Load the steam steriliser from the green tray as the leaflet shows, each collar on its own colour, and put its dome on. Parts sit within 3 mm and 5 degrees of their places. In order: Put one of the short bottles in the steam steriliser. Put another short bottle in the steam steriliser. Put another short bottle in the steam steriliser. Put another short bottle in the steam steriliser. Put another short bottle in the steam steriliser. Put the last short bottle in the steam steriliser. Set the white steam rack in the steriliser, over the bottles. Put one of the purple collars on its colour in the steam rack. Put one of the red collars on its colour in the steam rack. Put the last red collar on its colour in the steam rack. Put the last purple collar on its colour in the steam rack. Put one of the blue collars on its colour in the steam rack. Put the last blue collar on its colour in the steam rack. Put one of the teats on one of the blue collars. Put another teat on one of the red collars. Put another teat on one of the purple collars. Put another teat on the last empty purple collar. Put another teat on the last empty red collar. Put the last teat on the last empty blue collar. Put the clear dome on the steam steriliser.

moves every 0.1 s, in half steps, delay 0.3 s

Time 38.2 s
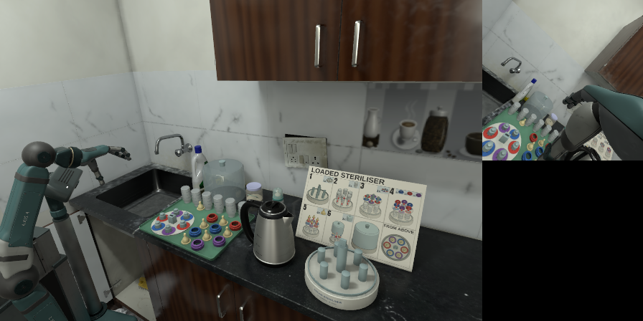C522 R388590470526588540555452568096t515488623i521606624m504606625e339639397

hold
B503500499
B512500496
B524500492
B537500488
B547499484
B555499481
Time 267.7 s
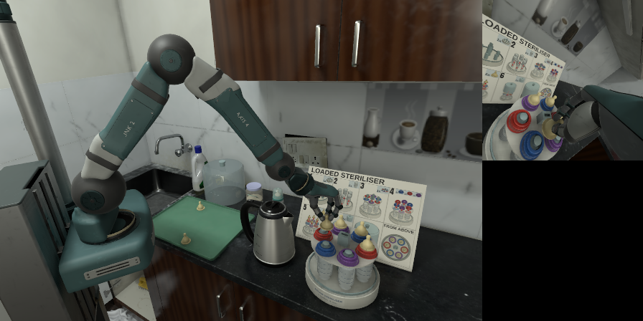C522 R565622417515599502598485514004t515536624i524554625m506557625e472505401

R521528473
R511516487498502499500
hold
hold
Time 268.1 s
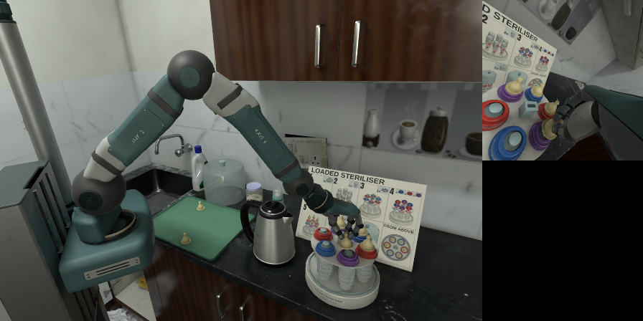C522 R571628410515599501598485509004t515536624i524554625m506557625e479512399

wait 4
R501504503
R504512506500500500500
R504518506
R501520503
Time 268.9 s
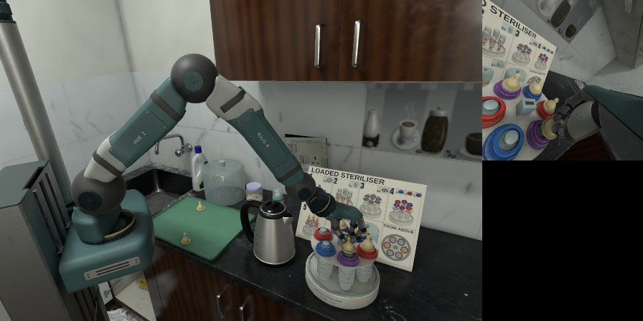C522 R572629410515599501598485508004t515536624i524554625m506557625e480513398

R498520499
R498514499
R500508500
R500504500
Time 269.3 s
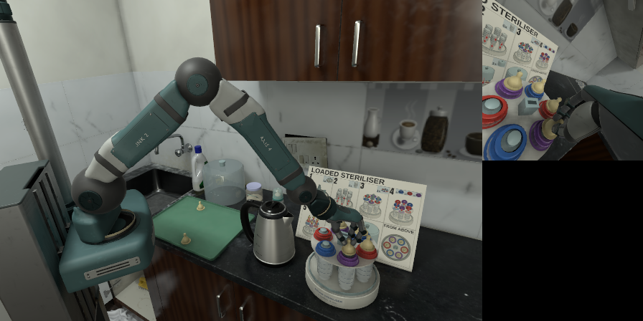C522 R572633411515599501598485509004t515536624i524554625m506557625e482516399

hold
hold
hold
R500498500i500499500
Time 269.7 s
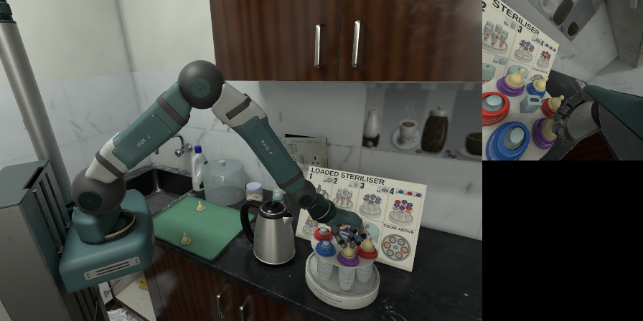C522 R572634410515599501598485509004t515536624i524554625m506557625e483516399

Rt500499500i500499500
Rt500498500i500502500m500502500
Rt500496500i500505500m500505500
Rt500494500i501511500m500507500
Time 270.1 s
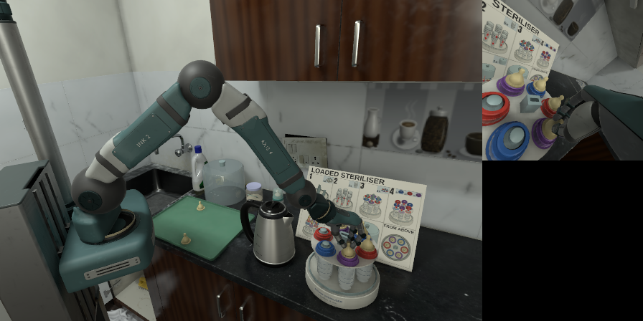C522 R572634410515599501598485509005t515535624i524554626m506557625e483516399

Rt500496500i500511499m500507500
Rm500506500
Ri499502500m500501500
R500498500i500499501m500499501
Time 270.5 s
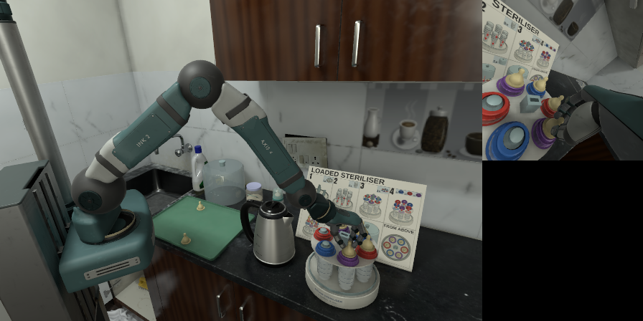C522 R572634410515599501598485509017t515531624i524563625m506563625e483516399

R500488500
R497474501t500499500i500499500
R483458507500498500500
R465448516500496500500m500501500
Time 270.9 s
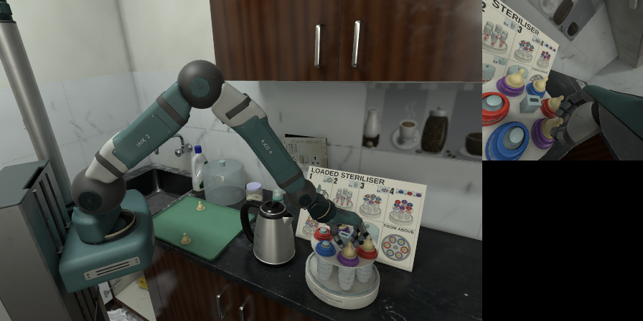C522 R572633410515599501598485509019t515530624i524565626m506564626e482516399

R443446532500492500500
R426452545500490500500
R416460557500486500500
R414468563500484500500
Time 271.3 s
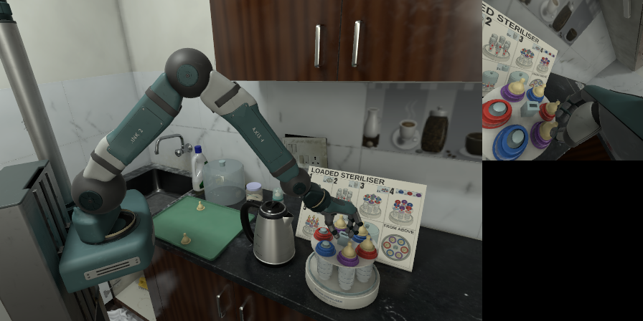C522 R565623414516599502598484511020t515529624i524564625m506565626e474507400

R413478568499484502500
R413484573501482503500
R413490575501480503500
R413496575500478500500
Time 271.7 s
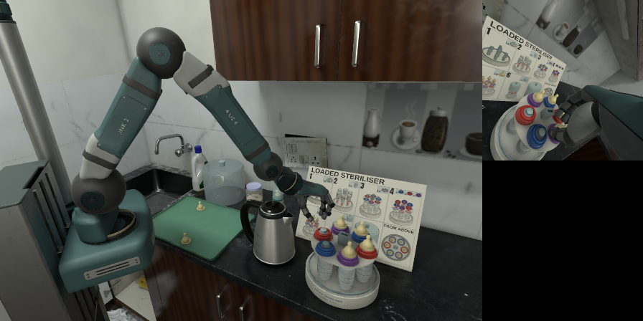C522 R546616428516599503596484523020t515529624i524564625m506565626e461498403

R413502575500478500500
R413506575501478503500
R412512577501476503500
R410516576500474500500
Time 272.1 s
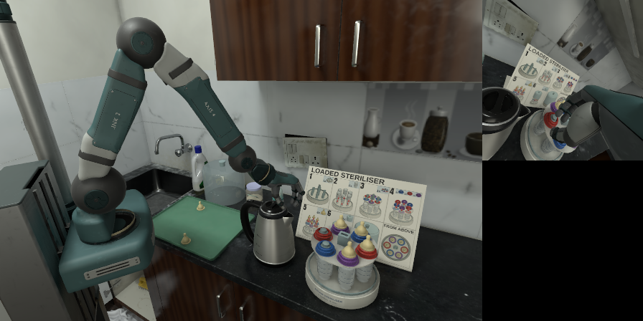C522 R530615440515599505592484536020t515529624i524564625m506565626e452494406

R413520575500474500500
R411524572501474503500
R410530570501474503500
R408532569502472501500
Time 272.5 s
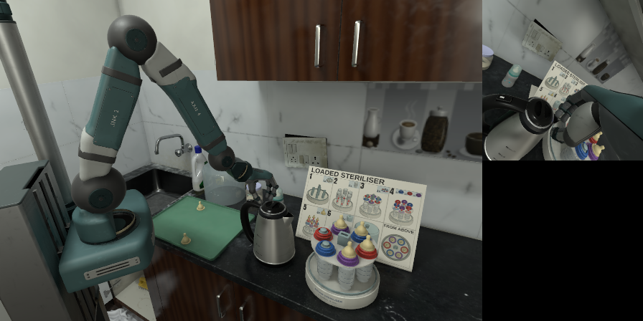C522 R510618456514599508583484554020t515529624i524564625m506565626e447492411

R409536567502472501500
R408540563502472501500
R407546558501472503500
R406550556501472503500
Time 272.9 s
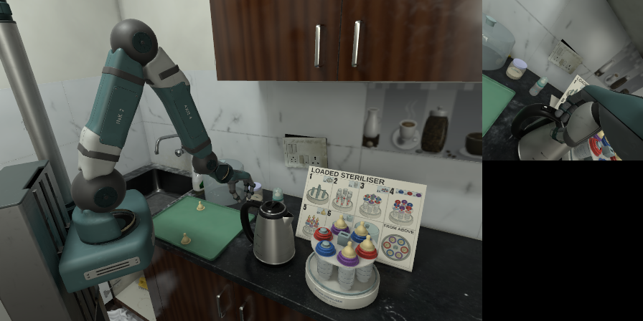C522 R494624468512599510573484567020t515529624i524564625m506565626e446494419

R407552552501472503500
R407554547502472501500
R406558543502472501500
R406562537501474503500
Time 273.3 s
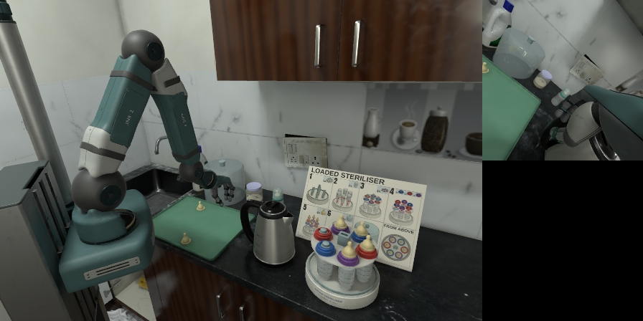C522 R474635479509599512556485581020t515529624i524564625m506565626e446500432

R408566531501474503500
R408568525500474500500
R410572519500474500500
R412572511502476501500
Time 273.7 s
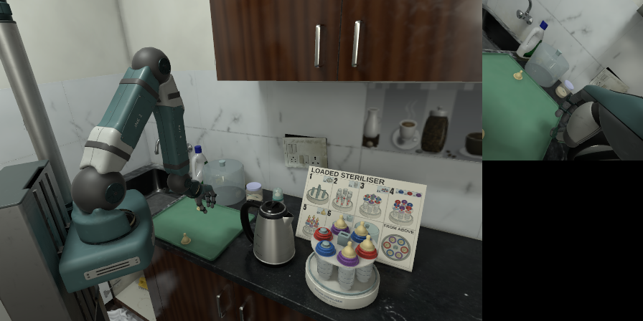C522 R455648486507599514540485590020t515529624i524564625m506565626e444511448

R421570504501480503500
R444550499501486503500
R473522500
hold
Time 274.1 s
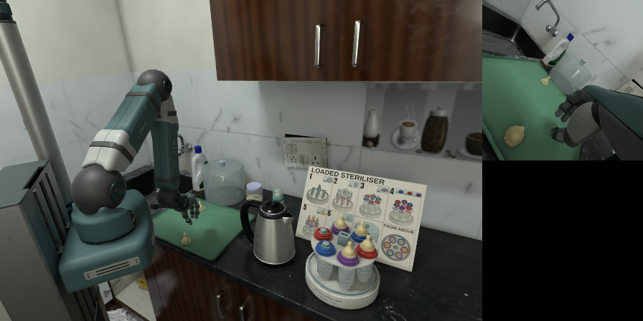C522 R439663488504599515526485595020t515529624i524564625m506565626e437526463

hold
hold
R494512500496498501500
R489524501493496502500
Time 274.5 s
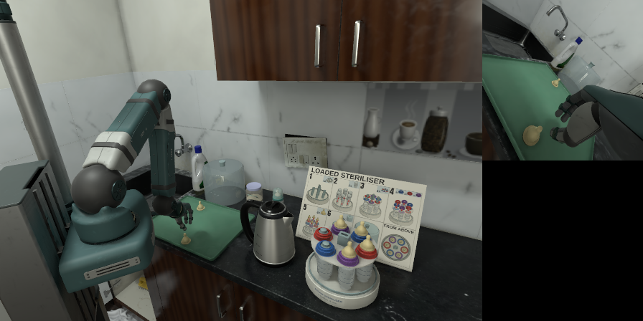C522 R437664488504599515524484596020t515529624i524564625m506565626e436529466

R485540501493494502500
R483550501494494500500
R487546500498496499500
R494534500502498501500
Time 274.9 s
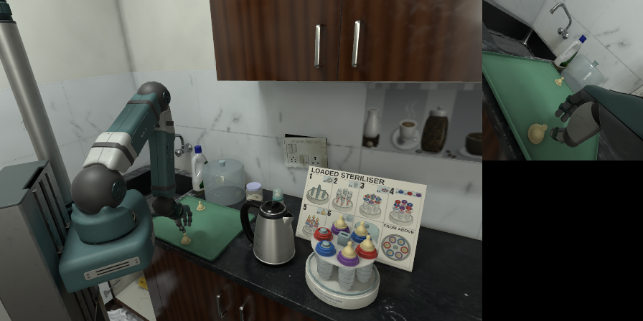C522 R435669488503599512522488597020t515529624i524564625m506565626e435533468

R496518499
R498506499502500501500
hold
Rt500504500i500496500m500494499
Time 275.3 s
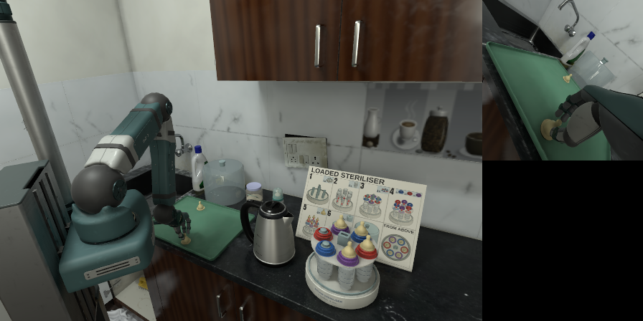C522 R433676488502599511520488597020t515529624i524564625m506565626e434541472

hold
Ri500495500m500495500
Rt500503500i500495500m500496500
Rt500503500i500495500m500496500
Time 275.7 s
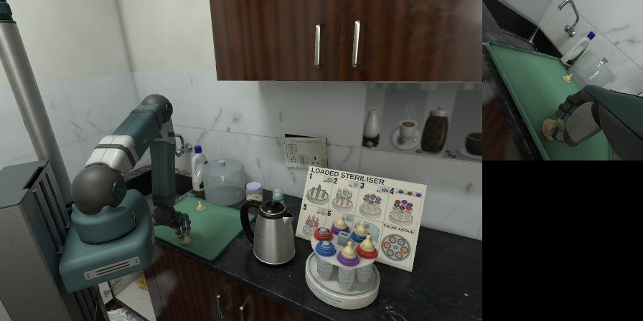C522 R433676488502599512520488597013t515532624i524561625m506560625e434541472

Rt500503500i500495500m500495500
Rt500503500i500495500m500495500
Rt500499500i500495500m500501500
Rt500502499i500499499m500499499
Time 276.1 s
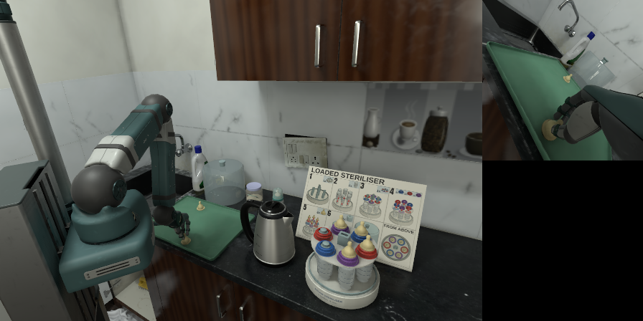C522 R433676488502599512520488597007t515535624i524556625m506557625e434541472

hold
Rt500504499m500497499
hold
Ri500499500
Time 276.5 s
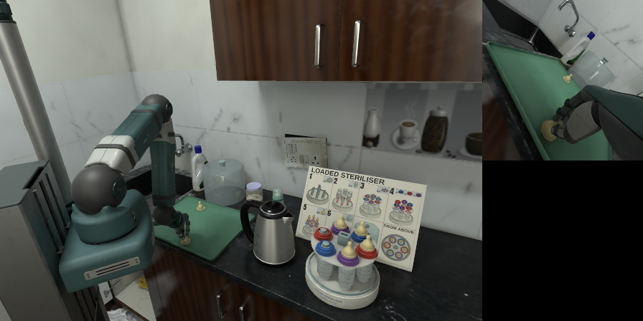C522 R433676488502599512520488597005t515535624i524553625m506556625e434541472

hold
hold
R504488499
R508474501500502500500
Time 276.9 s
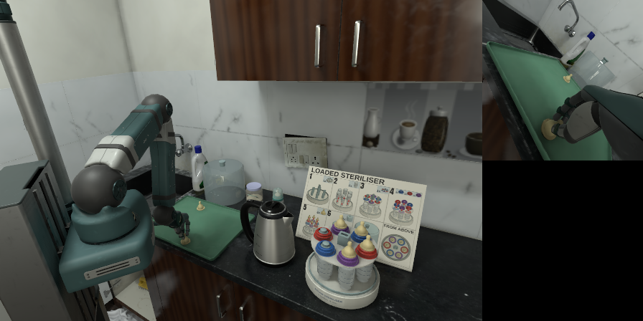C522 R433676488502599512520488597004t515535624i524554625m506556625e434541472

R515460505500504500500
R521448507500506500500
R523430507500506500500
R523414507500506500500
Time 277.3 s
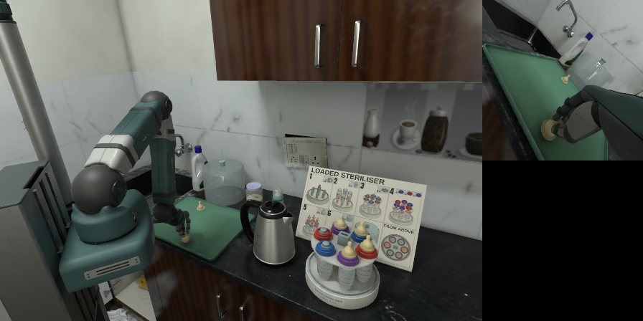C522 R435672488503599512522488597004t515535624i524554625m506556625e435536469

R532406512500508500500
R544408514500510500500
R558412515500514500500
R572420513500516500500
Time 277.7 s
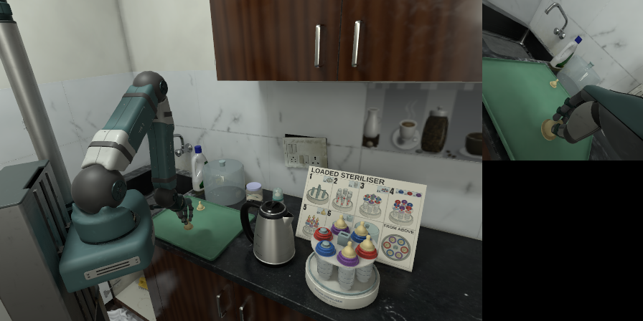C522 R440655491503599512527488596004t515535624i524554625m506555625e435518458

R581426510500520500500
R587432503500520500500
R592438496500522500500
R596444489498522499500
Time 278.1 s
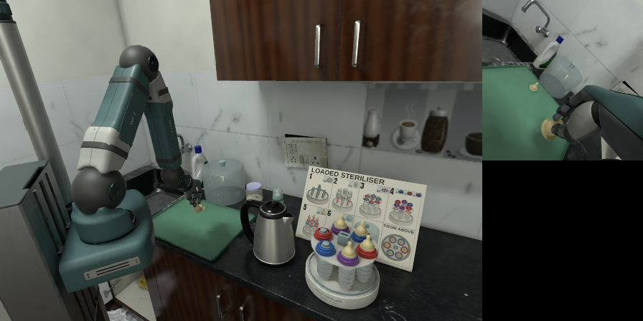C522 R454638493504599512538488592004t515535624i524554625m506555625e437503442

R599450482498522499500
R598456475501524498500
R601460468501524498500
R602464464501524498500
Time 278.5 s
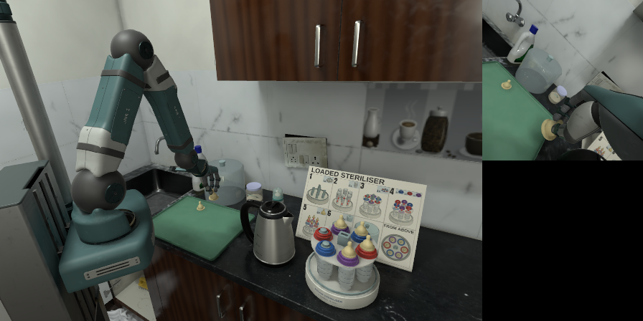C522 R475624491506599510554488584004t515535624i524554625m506555625e439496429

R600468457500524500500
R600474452500524500500
R599478448498524499500
R598482444499524497500
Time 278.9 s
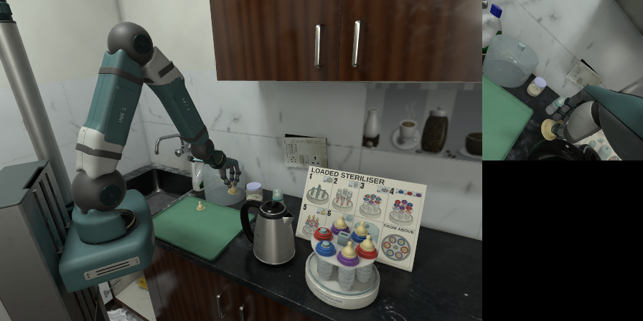C522 R495617484508599509568488573004t515535624i524554625m506555625e442494422

R597486441501524498500
R596490439500524500500
R594496436498524499500
R594502432499522497500
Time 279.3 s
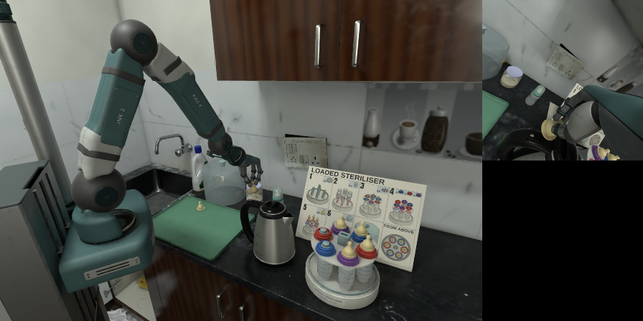C522 R512614474509599508578488562004t515535624i524554625m506555625e447494417

R592508431499522497500
R590512430501522498500
R588518430500520500500
R586524431498520499500
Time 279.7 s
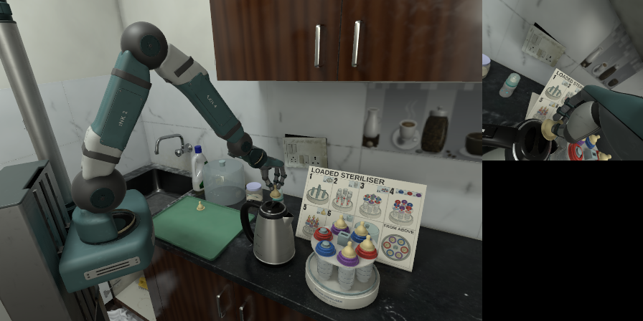C522 R531614462510599506587488548004t515535624i524554625m506555625e454496414

R583534432499518497500
R580540434501516498500
R569544443501514498500
R557546455500512500500
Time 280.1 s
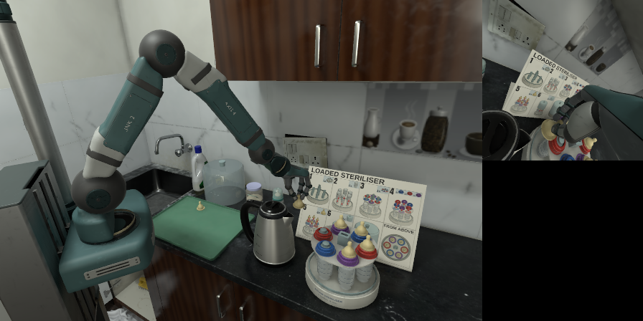C522 R551619446511599504593488534004t515535624i524554625m506555625e465502411

R537540470
R523528482499504497500
R509514490
hold
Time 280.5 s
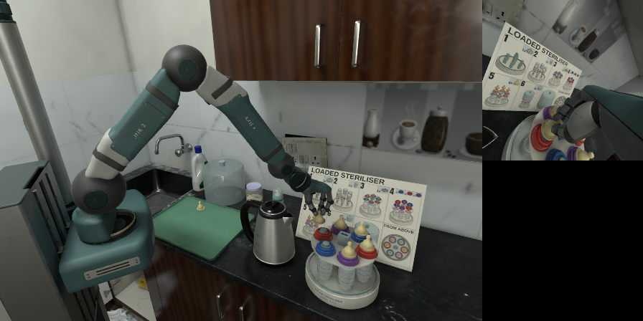C522 R561627439511599503596489527004t515535624i524554625m506555625e475510410

hold
hold
hold
R500500500500500500500
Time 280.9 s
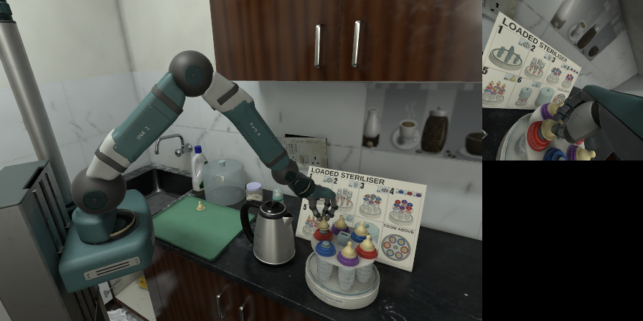C522 R562629438512599503596488527004t515535624i524554625m506555625e477511410

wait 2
R501506503
R501512503
R502516501
R502516501
R500514500
R500512500
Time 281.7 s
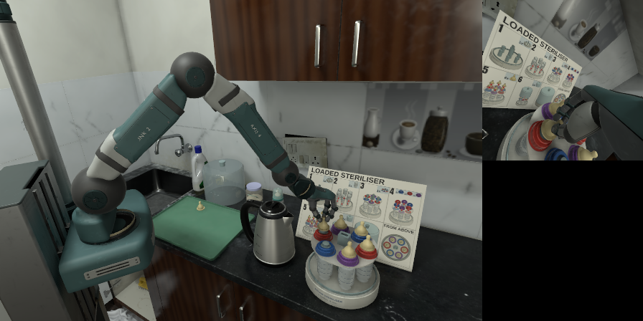C522 R562631438512599503596488527004t515535624i524554625m506555625e478513410

R500508500
hold
hold
hold
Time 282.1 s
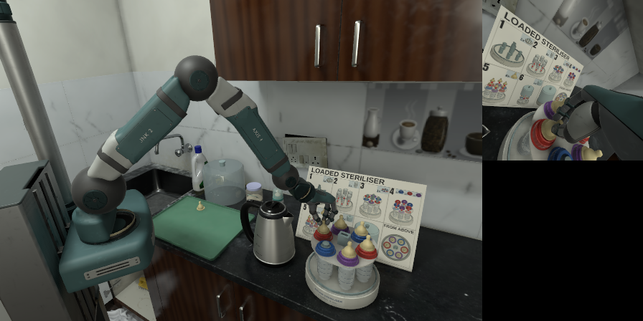C522 R562634438512599503596488527004t515535624i524554625m506555625e479514411

hold
Rt500502500m500499500
R500498500t500499500i500499500m500499500
Rt500498500i500502500m500502500
Rt500496500i500505500m500504500
Rt500494500i500509500m500509500
Rt500496500i500508500m500507500
